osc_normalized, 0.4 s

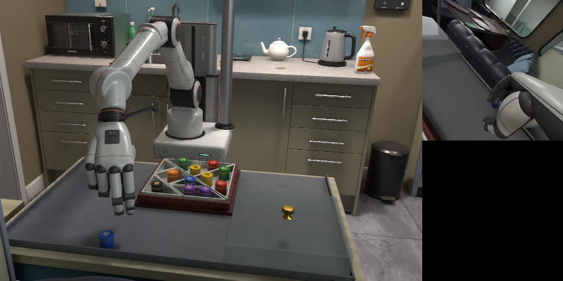R 812 8 870, -2 0 -100, 95 31 -2, 42, tips 21 35 176, 34 98 178, 9 98 178, -14 57 94, -31 55 84. Base. Camera 1637 336 1363, -93 -13 -36, -15 99 2

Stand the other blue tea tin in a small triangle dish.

[0.403, -0.101, -0.086, 0.000, 0.000, 0.000, 0.39, 0.000, 0.000, 0.000, 0.000, 0.000, 0.000, 0.000, 0.000, 0.000, 0.000, 0.000, 0.000, 0.000, 0.000, 0.000, 0.000, 0.000, 0.000]
